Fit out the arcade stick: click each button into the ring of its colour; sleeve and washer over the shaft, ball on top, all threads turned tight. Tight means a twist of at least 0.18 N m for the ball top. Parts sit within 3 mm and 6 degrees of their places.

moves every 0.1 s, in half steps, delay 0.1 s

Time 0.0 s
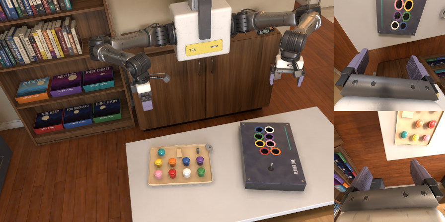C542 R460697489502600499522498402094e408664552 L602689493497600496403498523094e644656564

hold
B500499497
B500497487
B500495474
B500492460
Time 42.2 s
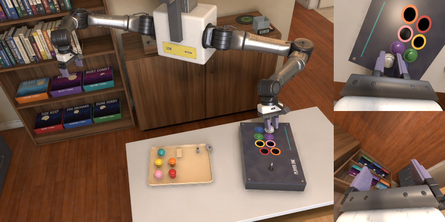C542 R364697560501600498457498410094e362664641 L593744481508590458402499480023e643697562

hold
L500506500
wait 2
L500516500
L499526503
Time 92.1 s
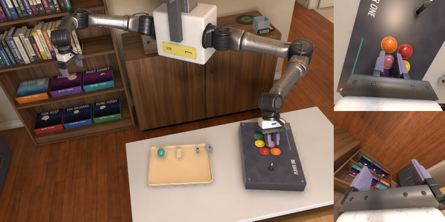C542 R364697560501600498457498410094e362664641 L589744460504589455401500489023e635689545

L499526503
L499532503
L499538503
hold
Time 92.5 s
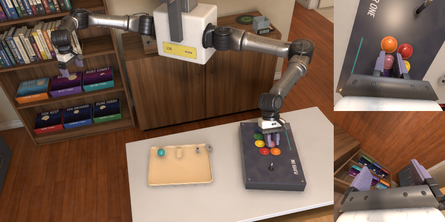C542 R365697559501600498457498410094e362664641 L589745460504589455401499489023e636689545

L499536503
L501518502
L500500500
L500496500
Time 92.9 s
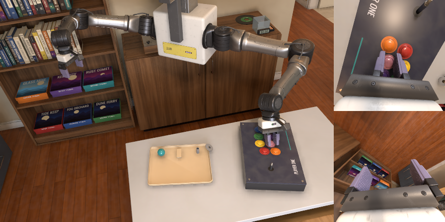C542 R364697560501600498457498410094e362665641 L589745460504589455401500489023e635689545

hold
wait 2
L500500500
hold
hold
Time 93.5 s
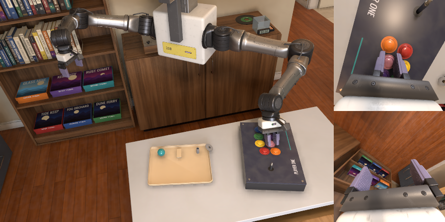C542 R364697560501600498457498410094e362664641 L589745460504589455401500489023e635689545

hold
L500500500500500500510
L500500500500500500507
hold
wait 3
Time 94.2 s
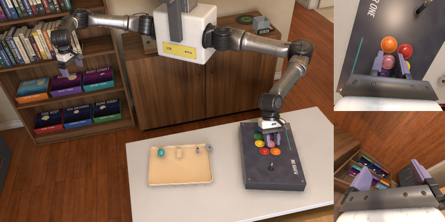C542 R364697560501600498457498410094e362664641 L589745460504589455401500489030e635689545

L500500500
L500488500
L496472500
L476466501500504500500
L448472504500508500496
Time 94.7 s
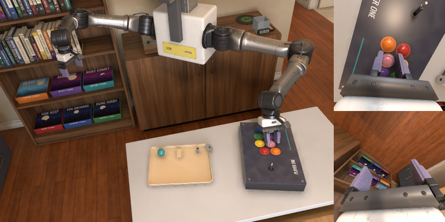C542 R364697560501600498457498410094e362664641 L586740461504589455400500491030e635689545

L418484506500510500500
L398494507500512500500
L390502509502512499500
L388506510502512499500
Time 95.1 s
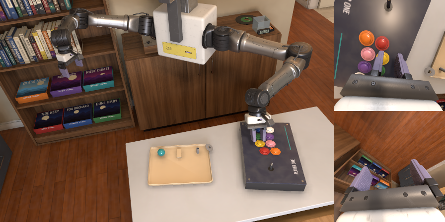C542 R364697560501600498457498410094e362664641 L565738462501590456400500499026e629689536

L388510510500512500500
L388512510500514500500
L388514510500514500500e440500439
L390514509501512502500
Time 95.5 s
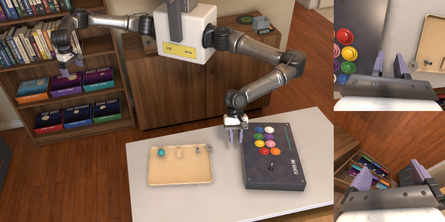C542 R364697560501600498457498410094e362664641 L545741464497590456400500507026e618690523

L390512509501512502500
L391516510502514499500
L393518510500514500500
L399520509500512500500
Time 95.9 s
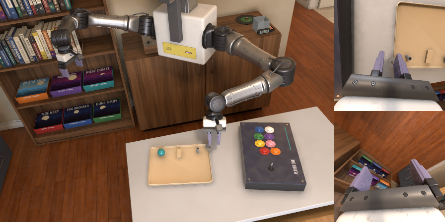C542 R364697560501600498457498410094e362664641 L520744466492590457402500517026e603692512

L420520507500508500500
L446520505500506500500
L472514503
hold
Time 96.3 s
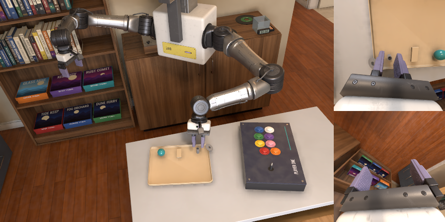C542 R364697560501600498457498410094e362664641 L510748467491590457402500521026e593694507

L500500500500502500500
hold
hold
hold
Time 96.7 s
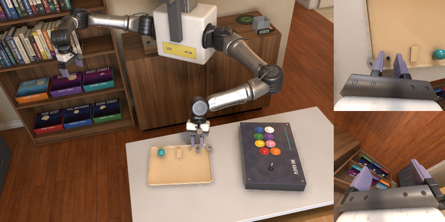C542 R364697560501600498457498410094e362664641 L510748467491590457402500522026e593694507

hold
L499514498
L498528496
L498536496e495510498
L499530498e495506498
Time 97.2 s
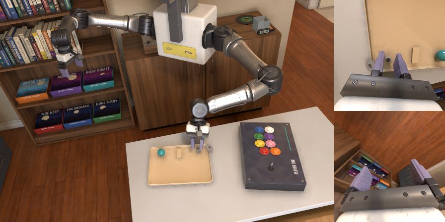C542 R364697560501600498457498410094e362664641 L510752466491590458402500522026e592696507

L500520500e497504499
L500510500e500502500
L500504500
hold
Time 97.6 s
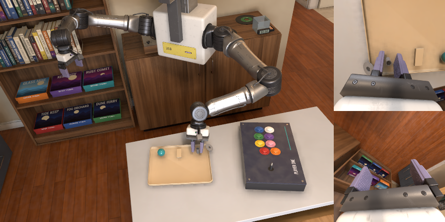C542 R364697560501600498457498410094e362664641 L510755466491590457402500522026e591696507

L500500500500498500480
hold
hold
hold
hold
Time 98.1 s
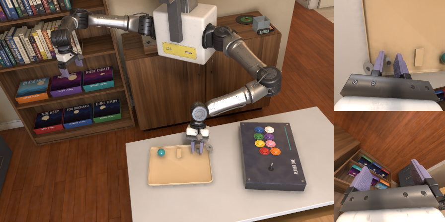C542 R364697560501600498457498410094e362664641 L510755466491590457402500521024e591696507

hold
hold
hold
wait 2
L500482500
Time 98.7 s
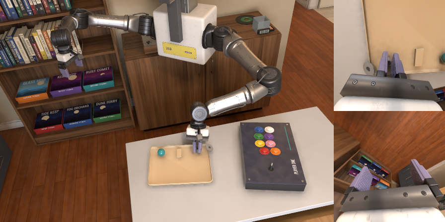C542 R364697560501600498457498410094e362664641 L510755466491590457402500521012e591696507

L502464499
L514458493
L535464485500496500500
L564464472500492500500
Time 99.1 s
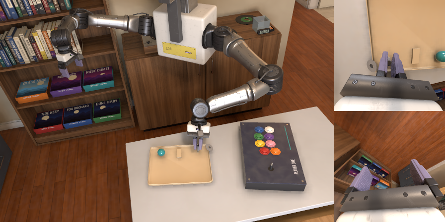C542 R364697560501600498457498410094e362664641 L513748465491590457402500520012e594694508

L588464462500490500500
L602464453500488500500
L605466451500486500500e561480536
L605468451500488500500
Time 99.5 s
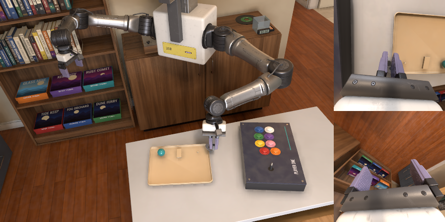C542 R364697560501600498457498410094e362664641 L532740456495590457401500512012e606691515

L608470452500488500500
L608472452500488500500
L608472452500486500500
L607472450499488498500
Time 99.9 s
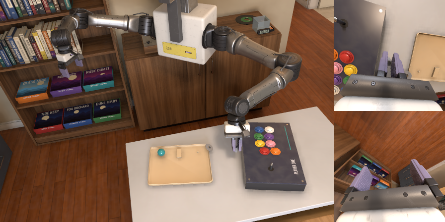C542 R364697560501600498457498410094e362664641 L554734446498590457400500503012e616689521

L606474453499488498500
L601478456500488500500
L592484460500488500500
L565496469
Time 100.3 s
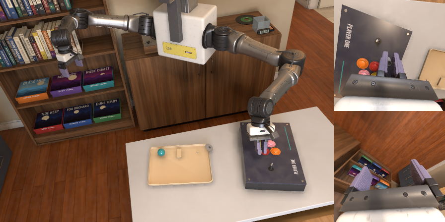C542 R364697560501600498457498410094e362664641 L575730437502590457400500495012e620688525

L537504484497496499500
L512508494
L504504498500498500500
hold
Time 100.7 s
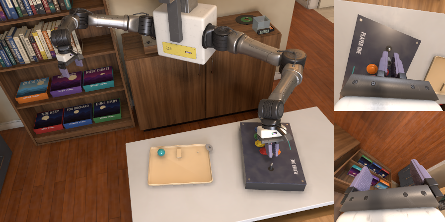C542 R364697560501600498457498410094e362664641 L580731435503590456400500493012e620689525

hold
hold
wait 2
L499500489
L501500479
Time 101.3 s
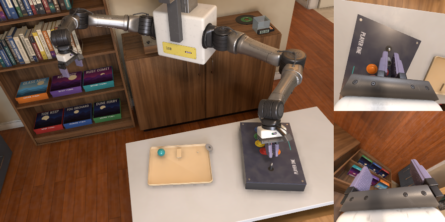C542 R364697560501600498457498410094e362664641 L580731435503590456400500493012e620689525

L500502473
Re500500500 L500504473e483494484
L499508480
L502508490
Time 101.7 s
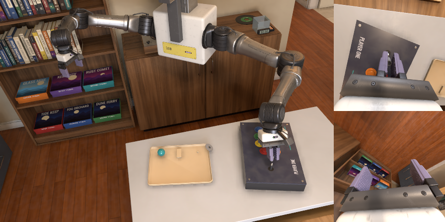C542 R364697560501600498457498410094e362664641 L580731429503590456400500493012e616688522

L501516497
L500522500
L500524500
L500520500
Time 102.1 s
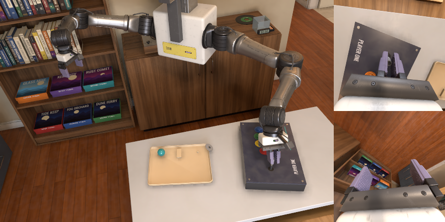C542 R364697560501600498457498410094e362664641 L580735429503590456400500493012e616689521

L500512500
hold
hold
hold
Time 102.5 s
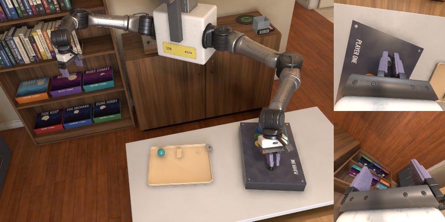C542 R364697560501600498457498410094e362664641 L580737429503590456400500493012e616689521

hold
hold
L498500501
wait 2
L498512501
L498526501
L498528501
L498522501
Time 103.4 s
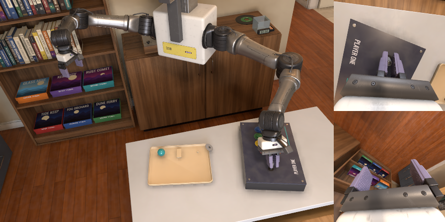C542 R364697560501600498457498410094e362664641 L580741429503590456400500493012e615690521

L498514501
L498508501
L498504501
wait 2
L498500501
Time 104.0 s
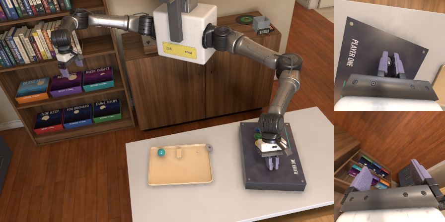C542 R364697560501600498457498410094e362664641 L580742429503590456400500493012e615691521

hold
hold
hold
L498500501500500500512
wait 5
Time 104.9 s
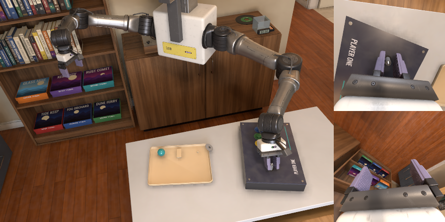C542 R364697560501600498457498410094e362664641 L580742429503590456400500493024e615691521

L502492499
L500474500
L496456502500504500500
L488448508498514501500
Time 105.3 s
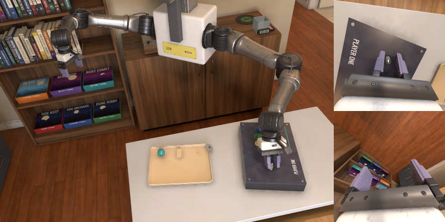C542 R364697560501600498457498410094e362664641 L580738429503590456400500494024e616690521

L477456516498526501526
L461474529499534503500
L451494536499540503500
L447506541497540504500
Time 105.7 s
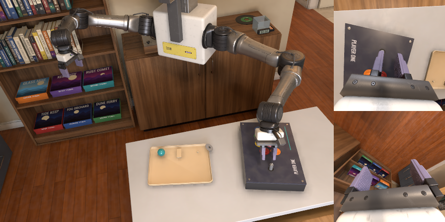C542 R364697560501600498457498410094e362664641 L573732434492589456401499516037e619689524

L446510539497540504500
L447514541497540504500
L447516541499542503500
L447518541499542503500
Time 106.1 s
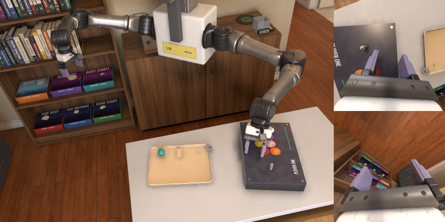C542 R364697560501600498457498410094e362664641 L560735443476588460412497547050e621690527

L448518540497540504500
L450520539497540504500
L450520539496540502500
L448520540496542502500
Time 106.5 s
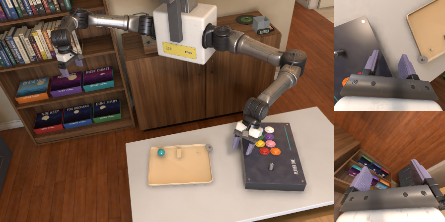C542 R364697560501600498457498410094e362664641 L551738450465587465426498567050e622691527

L449522541499542503500
L449522541499540503500
L449522541497540504500e490502489
L449522541497540504500e487500487
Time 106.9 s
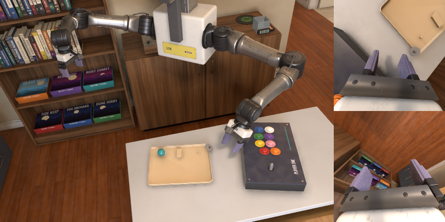C542 R364697560501600498457498410094e362664641 L541743459455586475449498586050e620692526

L451520541497540504500
L451522541499542503500
L453524540499542503500
L453526540496540502500
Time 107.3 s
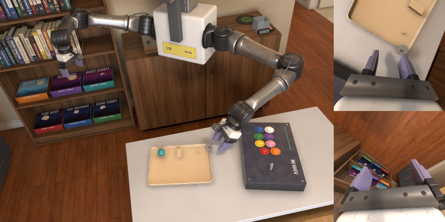C542 R364697560501600498457498410094e362664641 L529748468447584490480498598050e617693523

L456526538496538502500
L463528532499534503500
L473524523499526503500
L488514511498514501500
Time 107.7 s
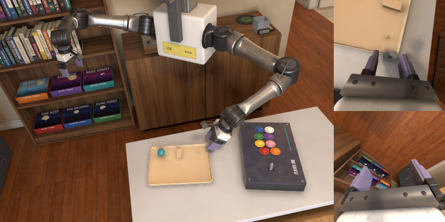C542 R364697560501600498457498410094e362664641 L523753474445584500500500600050e613696520

L497504504
hold
hold
hold
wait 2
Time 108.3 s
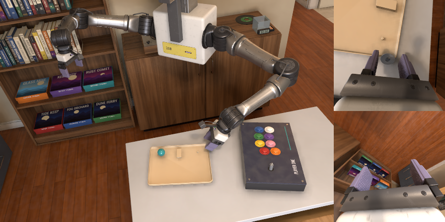C542 R364697560501600498457498410094e362664641 L522753474445584501502500600050e613696520

hold
hold
L502500499
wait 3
L503512501
L504522500
L504526500
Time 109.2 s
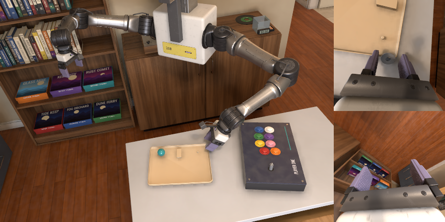C542 R364697560501600498457498410094e362664641 L523756474445584501502500600050e613697520

L500522500
L500516500
L500510500
L500504500
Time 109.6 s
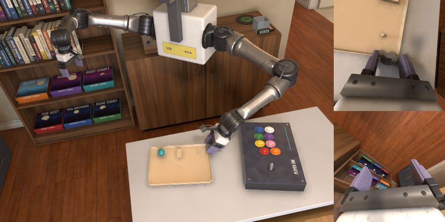C542 R364697560501600498457498410094e362664641 L523758474445584500502501600050e613698520

hold
hold
L498502501500500500478
hold
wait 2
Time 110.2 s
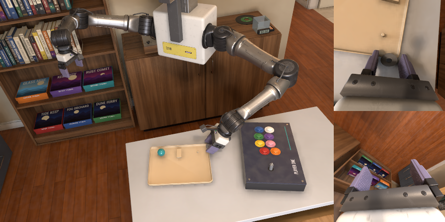C542 R364697560501600498457498410094e362664641 L523759474445583500502501600050e613698520

hold
L500502500
hold
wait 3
L503482496501494497500
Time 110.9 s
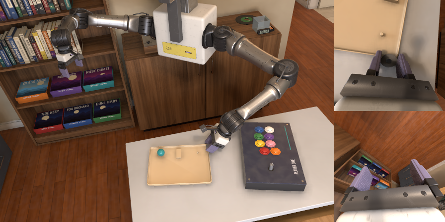C542 R364697560501600498457498410094e362664641 L523759474445583500502501600038e613698520

L510460493503488496500
L525444478505478493500
L543446465508468489500
L555450454509464487500
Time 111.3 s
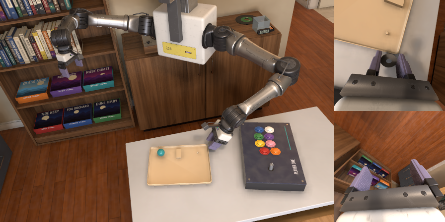C542 R364697560501600498457498410094e362664641 L528749470449586496487497599038e615694521

L562460450509462487500
L566468449507462487500
L565472447507462487500e506484504
L567476446509462487500e499484498
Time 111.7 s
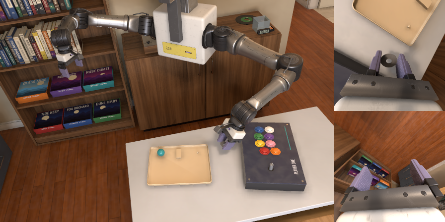C542 R364697560501600498457498410094e362664641 L541742460460591489461494592038e617691523

L567476446509462487500
L568480448507464487500
L568482448507464487500
L569482447509462487500
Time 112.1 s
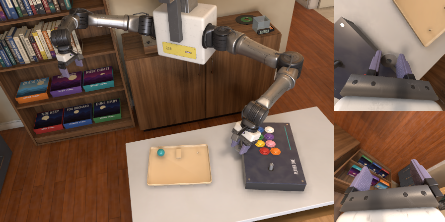C542 R364697560501600498457498410094e362664641 L555738449471595485438493578038e616689522

L569480447509462487500
L569482447507464487500
L569488447507464487500
L568492448507464487500
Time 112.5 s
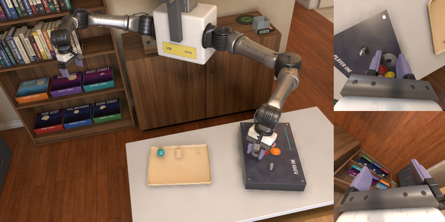C542 R364697560501600498457498410094e362664641 L570734438484598485419495558038e612688519

L563498452507464487500
Re500502500 L545508466505474488500e472492480
L526518480503484492500
L510514493501492497500
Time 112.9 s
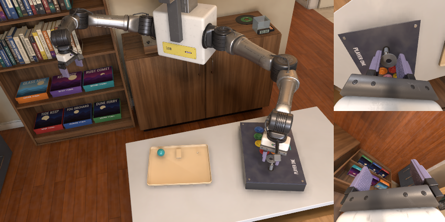C542 R364697560501600498457498410094e362665641 L579735430493599487409499541038e607687515

L504508498
hold
hold
hold
hold
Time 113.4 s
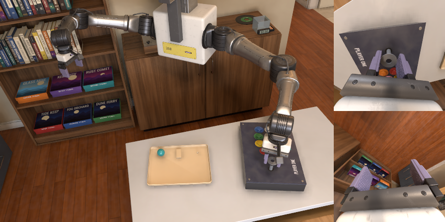C542 R364697560501600498457498410094e362665641 L580736430494599487408499540038e606688514

hold
L499504498492500502500
L498506496485500505500
L499510498481500507500
L500512500484500508500
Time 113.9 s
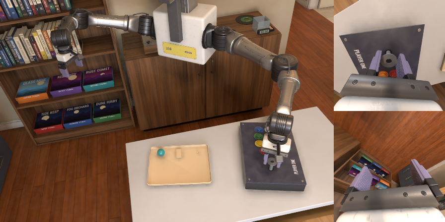C542 R364697560501600498457498410094e362665641 L579738430490597477408500540038e610688517

L500514500489500505500
L500514500
L498512501
L500510500
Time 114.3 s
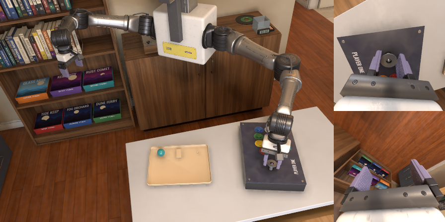C542 R364697560501600498457498410094e362665641 L579740430488596474408500540038e612689519

L500506500
L499506498
L498506496
L497506495
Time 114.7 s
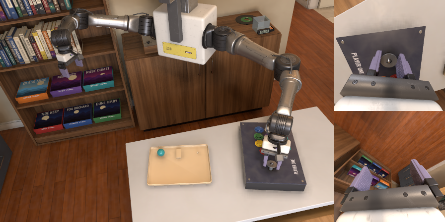C542 R364697560501600498457498410094e362665641 L580741429488596474408500540038e612690518

L496506496
L496504497
L500504500
L501506502
